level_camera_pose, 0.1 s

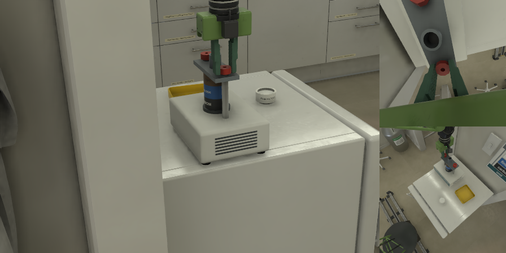R 59 437 1226, -1 100 0, 95 0 31, 27. Base. Camera 627, -2 42 91, 100 4 0
R515609556499600500595500531027 B500500500

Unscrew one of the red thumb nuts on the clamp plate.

R515609556500600500577500564017
